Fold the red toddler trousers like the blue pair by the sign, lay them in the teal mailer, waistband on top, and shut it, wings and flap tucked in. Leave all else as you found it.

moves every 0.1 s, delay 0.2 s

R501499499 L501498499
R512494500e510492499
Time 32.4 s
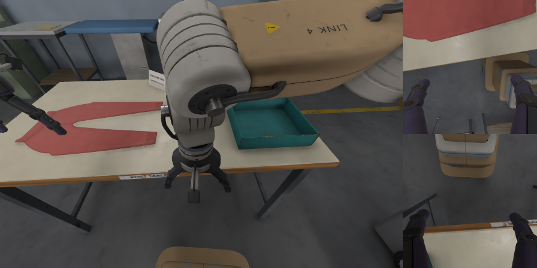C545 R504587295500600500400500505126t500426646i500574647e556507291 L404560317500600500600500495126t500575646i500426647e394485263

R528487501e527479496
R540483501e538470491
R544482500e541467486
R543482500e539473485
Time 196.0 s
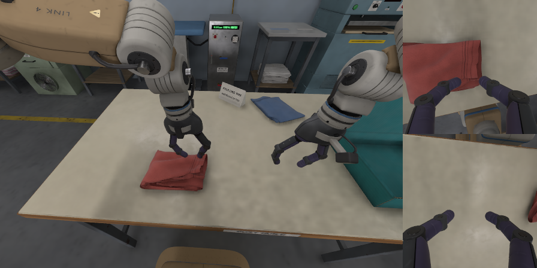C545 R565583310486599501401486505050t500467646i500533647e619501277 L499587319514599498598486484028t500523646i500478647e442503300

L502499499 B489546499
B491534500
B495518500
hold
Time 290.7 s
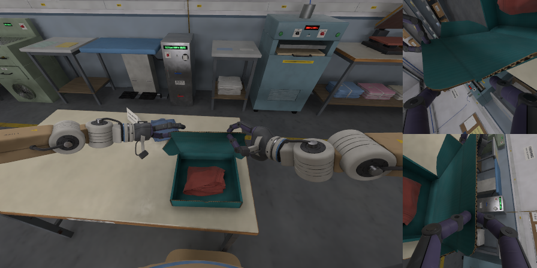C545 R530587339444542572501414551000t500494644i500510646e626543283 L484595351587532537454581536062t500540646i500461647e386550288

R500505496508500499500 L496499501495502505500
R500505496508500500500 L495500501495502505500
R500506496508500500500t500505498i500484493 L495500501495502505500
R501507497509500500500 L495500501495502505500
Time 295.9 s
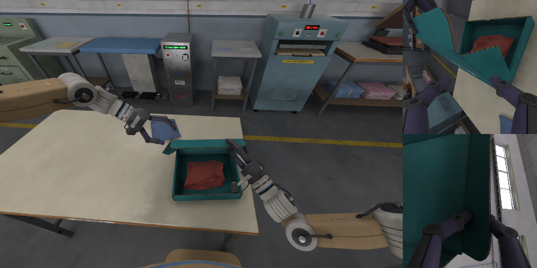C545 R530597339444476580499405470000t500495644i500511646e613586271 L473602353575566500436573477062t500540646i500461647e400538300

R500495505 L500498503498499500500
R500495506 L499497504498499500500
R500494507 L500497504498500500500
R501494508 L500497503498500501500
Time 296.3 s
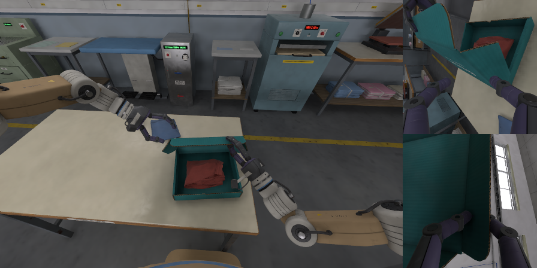C545 R530596341444476579499405470000t500495644i500511646e613586272 L473602355575566499436572474062t500540646i500461647e403538302

R500495508 L500497503498499501500
R500495509 L500497503498499500500
R500495509 L499497504498499500500
R500496509 L499497503498500500500
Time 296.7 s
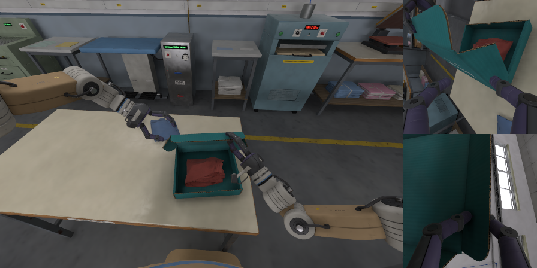C545 R530594344444475579499405470000t500495644i500511646e612584273 L472601357575567497436571471062t500540646i500461647e406537303

R500497508 L499497503498499500500
R500497507 L500497503498499500500
R500497507 L500497502498500500500
R500498506 L500497502498500500500
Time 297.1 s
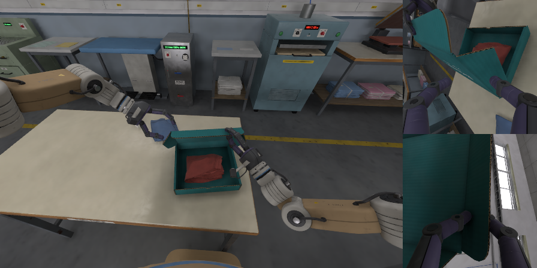C545 R530593349444475579499405470000t500494644i500510646e611584275 L472600360575566495436570468062t500540646i500461647e410536305

R501499506503501500500 L500498502498499500500
R501499506504501500500 L499498502
R500500505504500500500 L500498501499500500500
R499500504504500500500 L500497501499500500500
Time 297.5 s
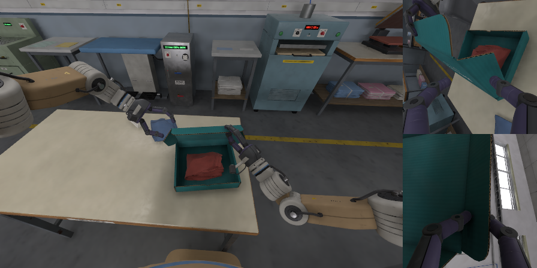C545 R530593352444474579499405469000t500494644i500510646e610584276 L472600361575566494436569465062t500540646i500461647e414536306

R500500503504500500500 L500498500498499500500
R500500501504500500500 L500498500
R501501500504501500500
R500501500504501500500i500463473
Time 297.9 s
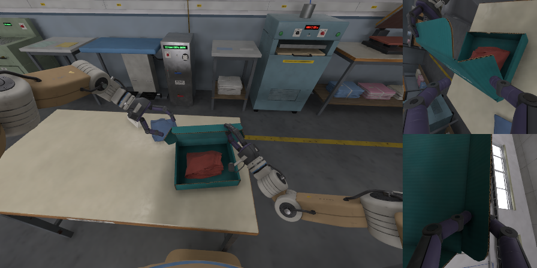C545 R529594354444471578500406465000t500494644i500510646e607585276 L471599363575566493437568464062t500540646i500461647e417536307

R500501500
R500500500503500500500
R500500499503500500500
R500500499504500500500
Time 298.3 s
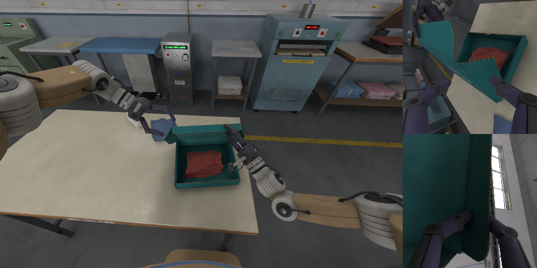C545 R529595355445468577499408462000t500494644i500510646e605587276 L471599363575566493437568463062t500540646i500461647e417537307

R500500499
R500500500503500500500
hold
R501499499503501500500
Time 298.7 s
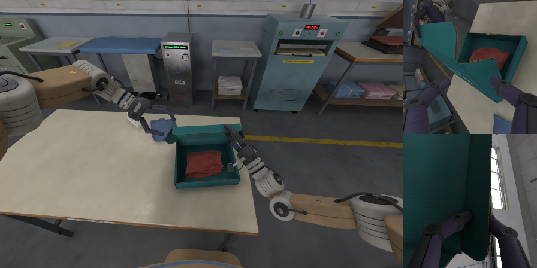C545 R529596355444466576500409459000t500494644i500510646e603588275 L471600363575566493437568463062t500540646i500461647e417537307

hold
hold
R500498499501500500500
hold
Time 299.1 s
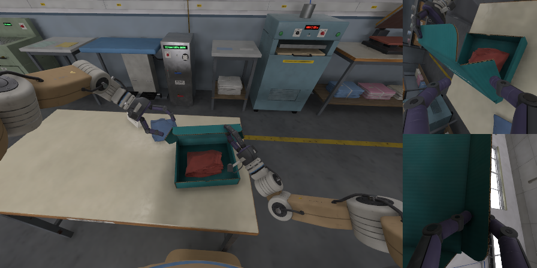C545 R530596355445464575499410457000t500494644i500510646e602589275 L471600363575566493437568463062t500540646i500461647e417537307

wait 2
R500497498e496498504 L500498497
L500498496
R500497499
hold
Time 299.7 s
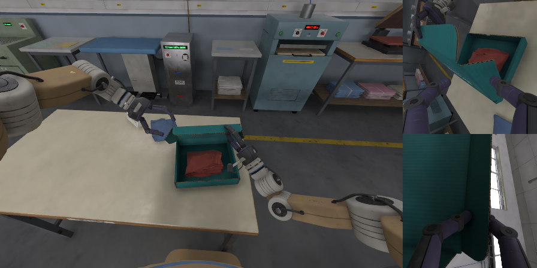C545 R530596355445464575500410457000t500494644i500510646e602588276 L471600363575566493437568463062t500540646i500461647e417537307

hold
R500498498500500500500
R500497499t500517491i500462472
R500497500498500500500 L501498499500499501500
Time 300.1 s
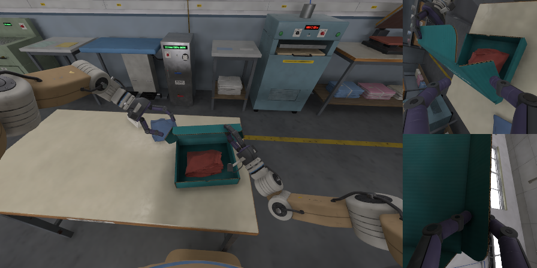C545 R530596355445464575500410457000t500494644i500510646e602588276 L471599363575566493437568463062t500540646i500461647e417536307

R500497500496500500500
R501496500495500499500 L501498499
R501496501494500499500
R500496501492500499500 L501499499500499500500
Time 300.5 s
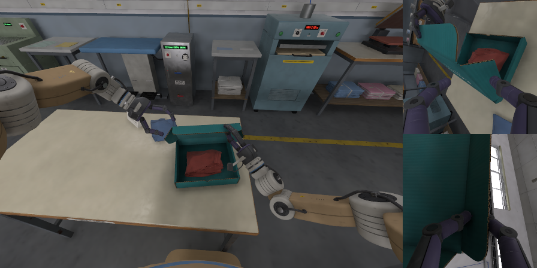C545 R529596356445468577500408461000t500494645i500510645e604586277 L471599363575566493437568462062t500540646i500461647e417536307

R500495501491500499500
R500495501490500499500 L501498499500499501500
R500495501490500499500 L501498499500499501500
R500496500490501499500 L501498499500499501500
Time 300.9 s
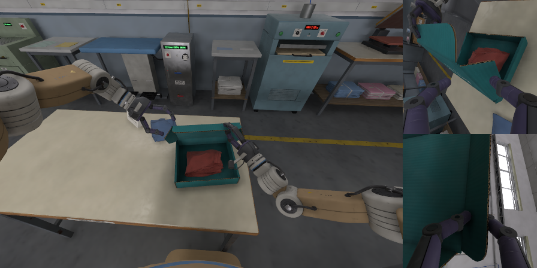C545 R529595357444478580498404473000t500494645i500509645e609582278 L471600364575566494437567462062t500540646i500461647e418536307

R500495498489501499500 L500498499
R499495497488500499500 L500498499500498500500
R500495496489500499500 L500498499
R500495496489501499500e507484506 L500499499500499501500
